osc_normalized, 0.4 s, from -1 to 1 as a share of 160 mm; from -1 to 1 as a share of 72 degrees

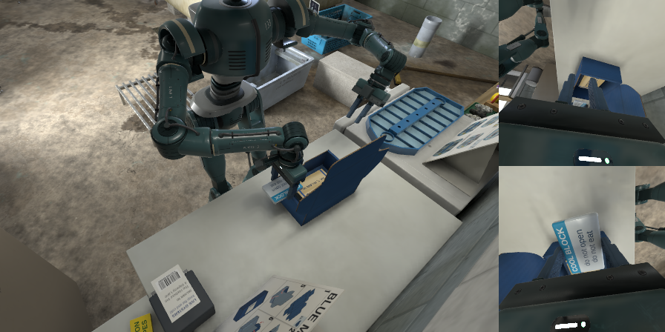R 487 -147 120, -1 0 -100, -100 7 1, 70. L 437 226 180, 1 -49 -87, 100 1 1, 26. Base. Camera 803 -549 802, -49 41 -77, 60 80 4

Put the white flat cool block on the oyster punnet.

[0.088, 0.572, -0.050, -0.006, -0.003, -0.001, -0.20, 0.000, 0.000, 0.000, 0.000, 0.000, 0.000, 0.53, 0.000, 0.000, 0.000]
